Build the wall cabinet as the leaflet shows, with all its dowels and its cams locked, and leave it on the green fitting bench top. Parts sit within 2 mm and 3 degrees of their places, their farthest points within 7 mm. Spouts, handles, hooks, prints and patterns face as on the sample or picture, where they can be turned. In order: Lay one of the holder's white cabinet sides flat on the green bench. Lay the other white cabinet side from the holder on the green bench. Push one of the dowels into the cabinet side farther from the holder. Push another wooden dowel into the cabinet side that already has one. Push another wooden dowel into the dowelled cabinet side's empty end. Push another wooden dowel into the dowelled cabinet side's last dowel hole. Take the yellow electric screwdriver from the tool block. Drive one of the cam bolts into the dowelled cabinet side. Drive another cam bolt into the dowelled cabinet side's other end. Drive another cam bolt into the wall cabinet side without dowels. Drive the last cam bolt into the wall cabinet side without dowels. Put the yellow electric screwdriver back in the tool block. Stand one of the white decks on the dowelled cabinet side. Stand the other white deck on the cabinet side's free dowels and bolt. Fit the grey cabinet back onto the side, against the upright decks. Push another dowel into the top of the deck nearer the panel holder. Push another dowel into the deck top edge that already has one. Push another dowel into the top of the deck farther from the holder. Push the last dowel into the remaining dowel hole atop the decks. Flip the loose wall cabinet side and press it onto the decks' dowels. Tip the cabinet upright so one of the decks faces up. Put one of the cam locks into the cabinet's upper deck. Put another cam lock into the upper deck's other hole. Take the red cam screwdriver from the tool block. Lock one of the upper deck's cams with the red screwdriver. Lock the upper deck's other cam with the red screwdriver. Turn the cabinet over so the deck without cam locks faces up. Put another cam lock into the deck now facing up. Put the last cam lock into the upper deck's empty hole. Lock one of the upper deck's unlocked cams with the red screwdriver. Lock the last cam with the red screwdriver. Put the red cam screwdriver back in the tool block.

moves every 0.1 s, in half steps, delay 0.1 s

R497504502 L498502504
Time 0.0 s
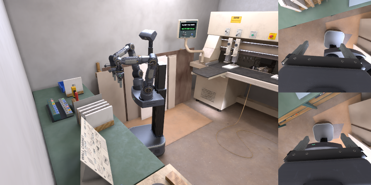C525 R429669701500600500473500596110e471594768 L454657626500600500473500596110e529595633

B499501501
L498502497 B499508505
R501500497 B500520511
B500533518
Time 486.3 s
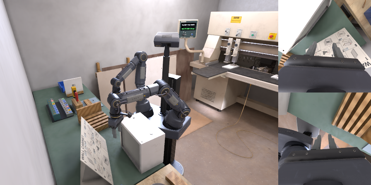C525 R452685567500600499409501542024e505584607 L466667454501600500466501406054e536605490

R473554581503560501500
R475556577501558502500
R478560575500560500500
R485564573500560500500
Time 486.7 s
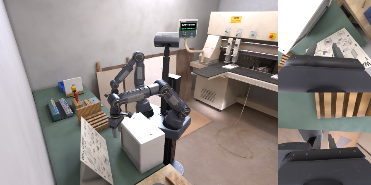C525 R446698584500600500437500578024e500583603 L466667454500600500466500406054e536605490

R489562568501556502500
R494560563501554502500
R499550550500546500500
R499536536500532500500
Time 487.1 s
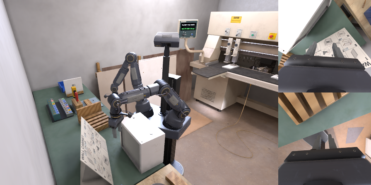C525 R444711598500600499475501597024e485584603 L466667454500600500466500406054e536605490

R499520522501518502500 L503498501
hold
hold
hold
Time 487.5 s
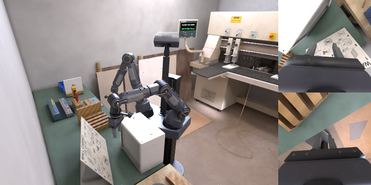C525 R444715602500600500486500599024e479586605 L466667454500600500466500406054e536605490

hold
hold
R503498498 L504496502
R505498497
hold
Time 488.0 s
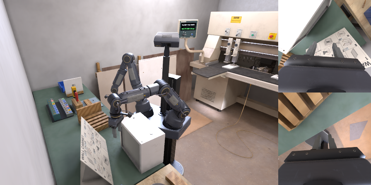C525 R444715602499600500486500599024e479586605 L466666454500600500466500406054e536605490

hold
hold
B499497498
B497489492
B493477483
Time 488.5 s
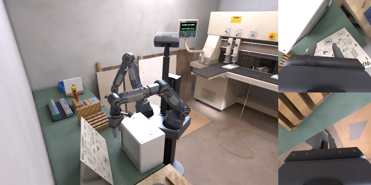C525 R444715602499600500486500599024e479586605 L466667455500600500466501406054e536604490

B489464473
R497502507 L498498508 B485454466
B482446460
B480442457
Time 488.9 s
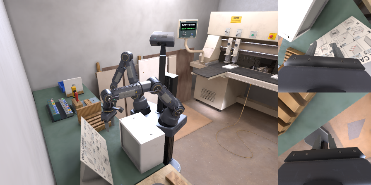C525 R438715622499600500493500600024e473586622 L450667473500600501459501409054e522604504

B480441455
B480440455
B481444458
B483449461
